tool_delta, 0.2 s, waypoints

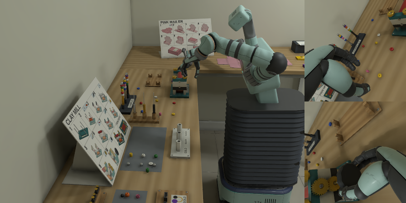R 161 721 1931, -9 1 -100, -67 74 7, 47, tips 13 9 104, 20 68 105, 5 68 105. L 172 556 1457, 0 100 0, 86 0 -51, 39, tips 13 -14 104, 20 -65 105, 5 -66 105. Base. Camera 783, -1 43 90, 100 2 0

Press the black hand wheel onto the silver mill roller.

R500500506500500500485t503531493i499484497m500484496 L500500500500500500501t500500500i500500500 B500500500
